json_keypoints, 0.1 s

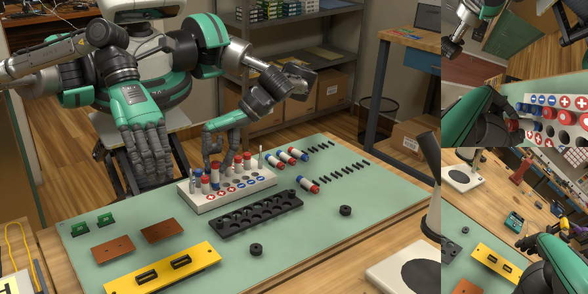R 573 -177 1091, 0 0 -100, 100 2 0, 96, tips 15 -12 123, 21 106 124, 4 106 125, -13 107 122, -28 104 102. L 491 -6 975, 26 -35 -90, 69 72 -8, 6, tips 15 -32 124, 15 -61 125, 6 -44 65, -10 -42 58, -22 -41 52. Base. Camera 1207 -392 1475, -76 43 -49, 50 87 -3
{"right": {"points": [572.6, -176.8, 1211.1, 514.8, -177.9, 1091.1, 630.7, -175.6, 1091.2], "thumb": [15.0, -12.1, 123.1], "index": [21.1, 105.7, 124.2], "middle": [4.0, 106.3, 125.3], "ring": [-12.5, 106.7, 121.6], "little": [-28.1, 104.4, 102.2]}, "left": {"points": [459.8, 35.8, 1083.2, 499.7, 3.7, 973.9, 481.8, -15.0, 975.9], "thumb": [15.3, -31.8, 124.2], "index": [15.4, -61.3, 125.4], "middle": [6.2, -44.4, 64.5], "ring": [-10.0, -42.0, 57.6], "little": [-21.9, -40.8, 52.3]}, "base": [0.0, 0.0, 0.000]}

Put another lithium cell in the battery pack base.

{"right": {"points": [572.7, -176.7, 1211.0, 514.8, -177.8, 1091.0, 630.8, -175.6, 1091.1], "thumb": [14.9, -12.0, 123.1]}, "left": {"points": [460.1, 34.9, 1084.1, 497.9, 1.7, 974.7, 484.2, -12.8, 976.2], "thumb": [14.9, -36.0, 123.3], "index": [15.8, -56.1, 124.1], "middle": [5.9, -43.8, 65.8], "ring": [-10.1, -41.9, 58.6], "little": [-20.9, -40.6, 53.3]}, "base": [0.1, 0.1, 0.000]}
